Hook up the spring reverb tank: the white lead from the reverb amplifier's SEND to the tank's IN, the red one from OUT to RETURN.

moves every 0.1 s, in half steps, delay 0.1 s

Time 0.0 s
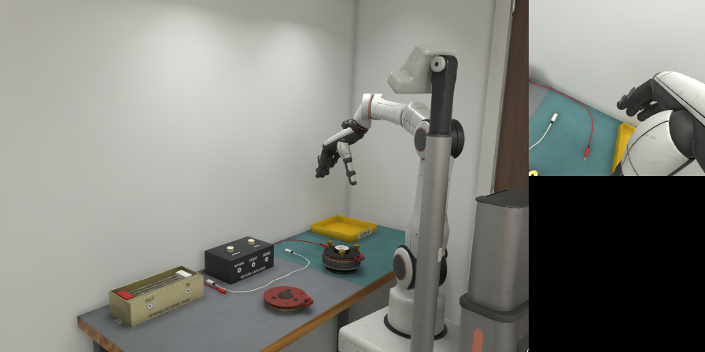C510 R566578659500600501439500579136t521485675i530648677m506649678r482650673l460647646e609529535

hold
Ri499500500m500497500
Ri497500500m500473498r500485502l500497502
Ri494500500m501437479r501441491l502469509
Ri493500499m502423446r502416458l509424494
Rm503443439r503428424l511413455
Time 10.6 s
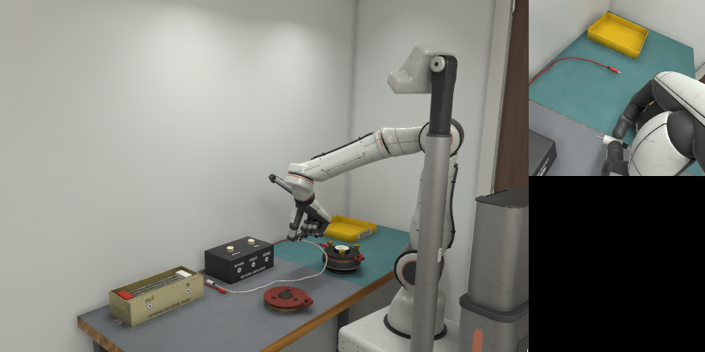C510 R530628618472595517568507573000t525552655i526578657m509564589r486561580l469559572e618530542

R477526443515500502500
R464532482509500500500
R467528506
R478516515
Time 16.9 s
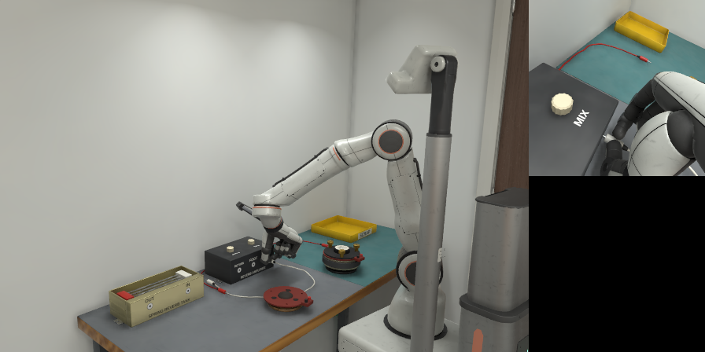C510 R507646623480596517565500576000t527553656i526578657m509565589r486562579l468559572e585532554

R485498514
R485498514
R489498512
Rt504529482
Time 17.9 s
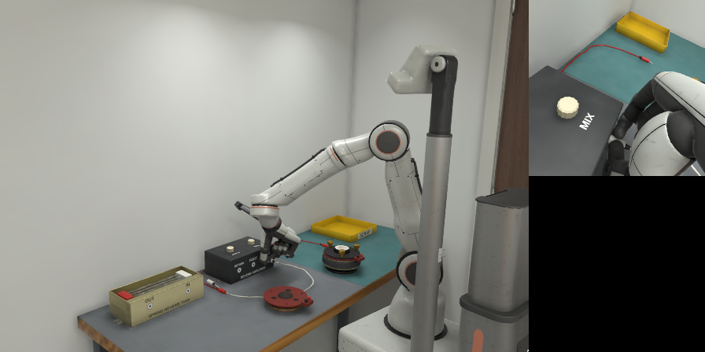C510 R506646624480596518565500576000t524553654i526578657m509565589r486562579l468559572e584532554

Rt502513494i503486492
Rt501510495i503489494
Rt500511494i502488493m500500501
Rt500510494i502489493
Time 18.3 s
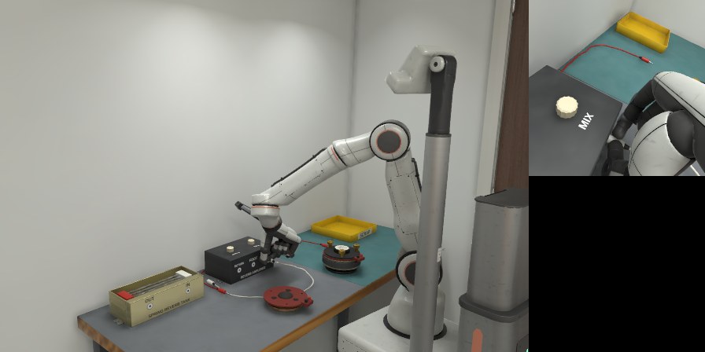C510 R506646624480596517565500576000t526553655i527578658m509565588r486562579l468559572e584532554

Rt500508496i501492495
Rt500503499i501497499m500500499
Rt500499500i501501500m500500499
hold
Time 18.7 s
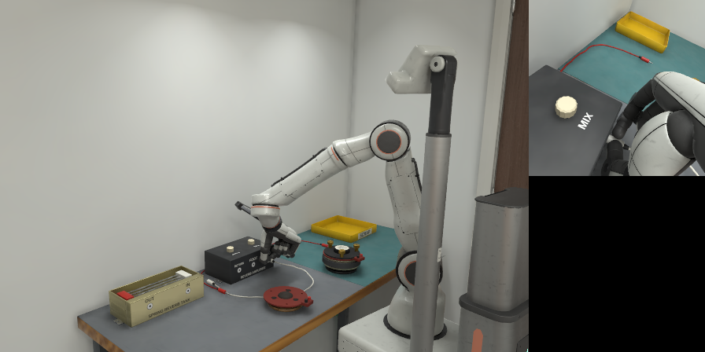C510 R506646624480596517565500576000t526552655i527578657m509565588r486562579l468559572e584532554

Rt500498500i500502500
Rt500497500i500503500
Rt500494500i499508500m500499503r500499502l500499502
Rt499491500i498511500m500498509
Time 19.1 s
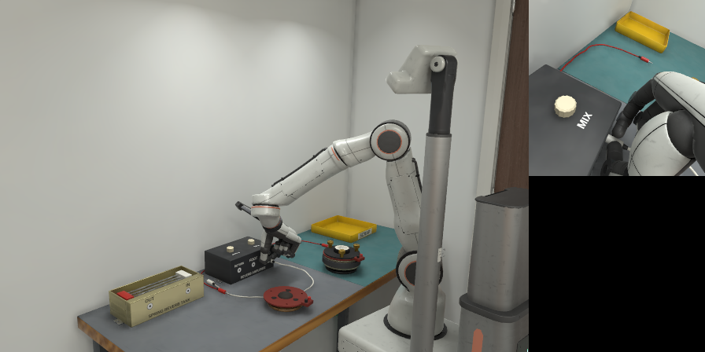C510 R507646624480596517565500576002t526550655i527581657m509565588r486562579l468559572e584532554

Rt499495499i498508499m500498512r500497509l501497507
Rm500498511r500498505l501499505
Rm499500508r500498509l502498508
Rm499500505r500499507l501499506
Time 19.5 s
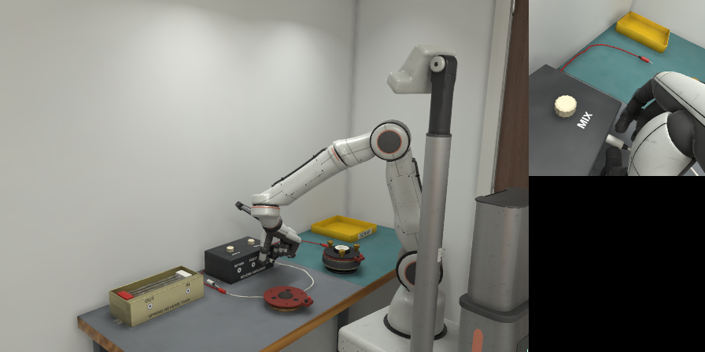C510 R507646624480596517565500576011t525543654i525590657m509562599r486559586l469557578e584532554

Rt500500501m500500503l501499505
Rm500500502
Rr500500502l500500501
hold
hold
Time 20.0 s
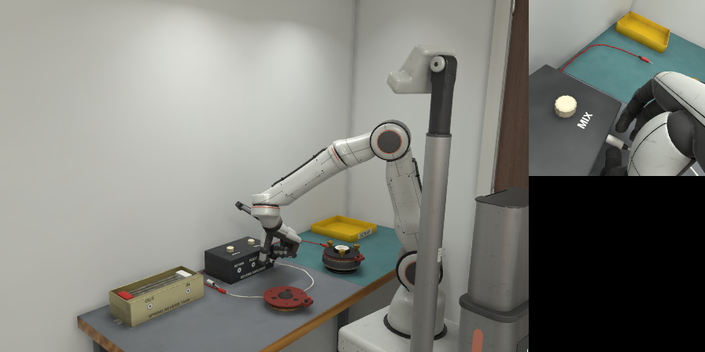C510 R506646624480596517565500576011t525543655i525590657m509562605r486558594l469556584e584532554

R505488496
R508474491
R509456480
R506448469502498501500
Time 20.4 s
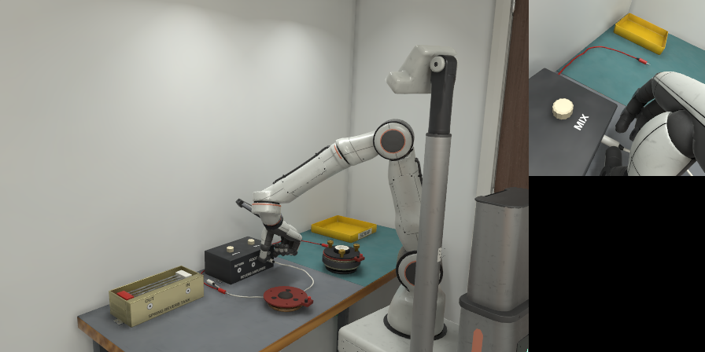C510 R507641621480596517565500576011t525543655i525590657m509562605r486558594l469556584e588531552

R488452447504496505500
R470466428504496505500
R457482418506494506500
R450494418505494507500
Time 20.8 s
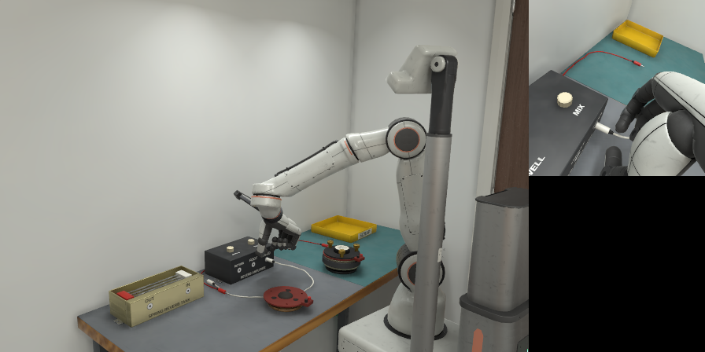C510 R502633607476595521563499578011t525543655i525590657m509562605r486558594l469556584e592530549

R448502418504494509500
R447502419504494509500
R447504419504492509500
R449506420503492506500
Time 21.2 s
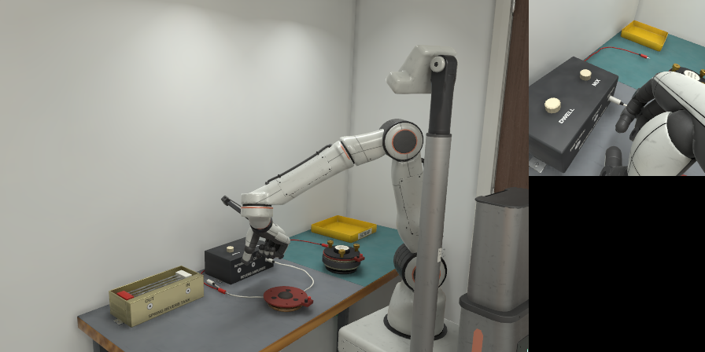C510 R490633590469592524559499581011t525543655i525590657m509562605r486558594l469556584e586531546

R451516419502492508500
R455526421504494509500
R463532435502494508500
R472534452502494505500
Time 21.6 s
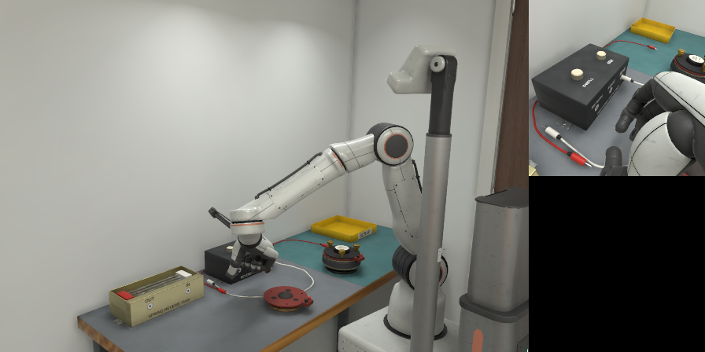C510 R480637575464590526556499583011t525543655i525590657m509562605r486558594l469556584e580533542

R482530467502494505500
R490522478
R497510489
R499502497
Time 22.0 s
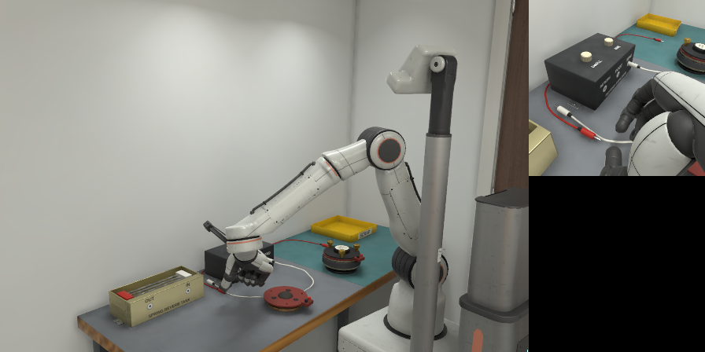C510 R476643568461588526554499584011t525543655i525590657m509562605r486558594l469556584e574536539

hold
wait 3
R501500503
hold
hold
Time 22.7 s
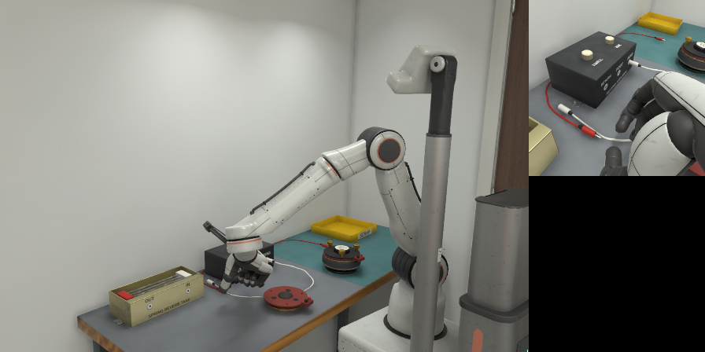C510 R476643568461588525554500584011t525543655i525590657m509562605r486558594l469556584e574536539

hold
R506508513
R510520527
R511532534
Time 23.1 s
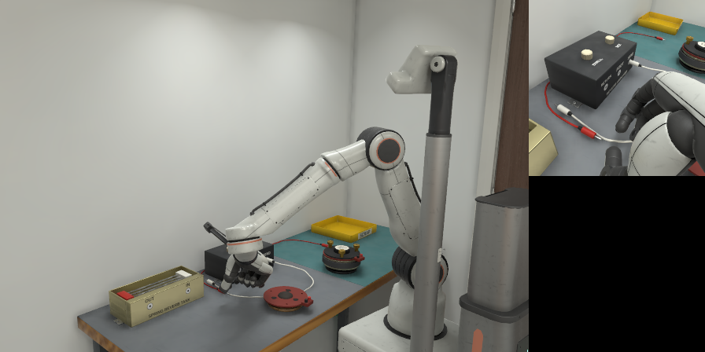C510 R477645570461589525554500584011t525543655i525590657m509562605r486558594l469556584e574536539

R510538531
R509534521
R507526508
R502520501
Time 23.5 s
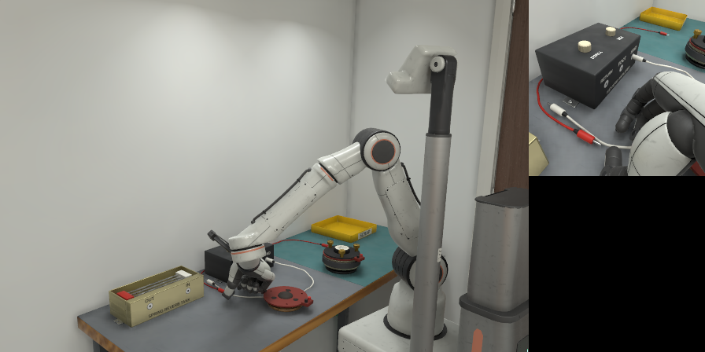C510 R478653576461588525554500584011t525543655i525590657m509562605r486558594l469556584e571537541

R502516501
R503510499l501500501
hold
hold
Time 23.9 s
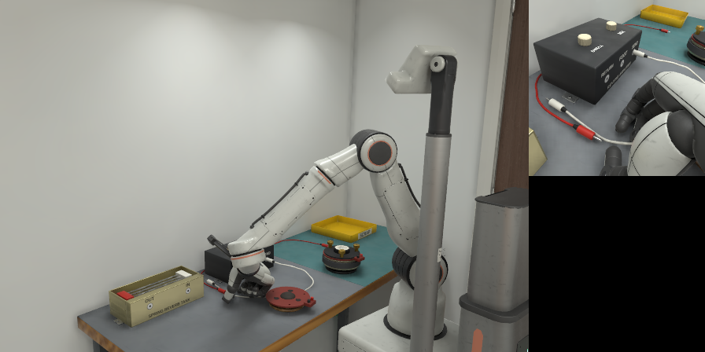C510 R478655576461589525554500584011t525544655i525590657m509562605r486558594l470555585e569537540

hold
Rt499504500i500495500
R502500501
Ri500495500
Rt499503500i500495500
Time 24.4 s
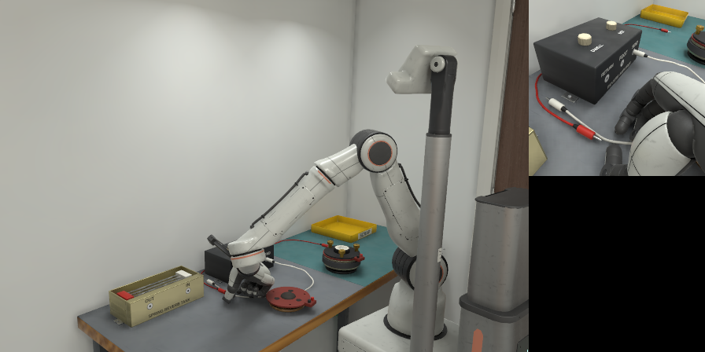C510 R478655576461589525554500584006t525547655i525587657m509562605r486558594l470556585e569537540

Ri500495500
Rt500503500i501495500
Rt500503500i501495500
Rt500504500i501495500
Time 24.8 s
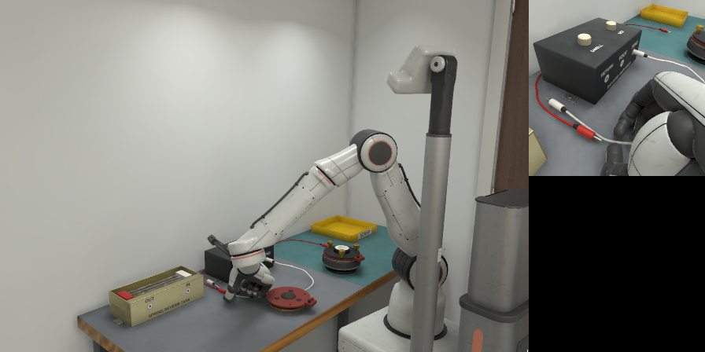C510 R478655576461588525554500584001t525549655i526581657m509562605r486558594l470556585e569537540

Rt499504500i500495500
Rt499504500i500495500
Rt499504500i500496500
Rt499504500
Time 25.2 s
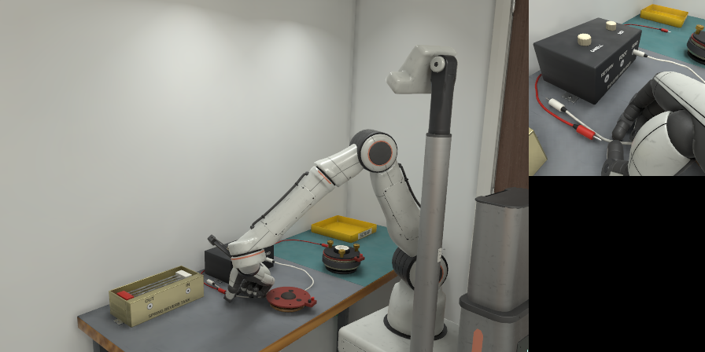C510 R478655576461588525554500584000t525553655i526576657m509562605r486558594l470556585e569537540

Rt499504500
Rt500504500i501495499
Rt500504500i501495498
Rt500505500
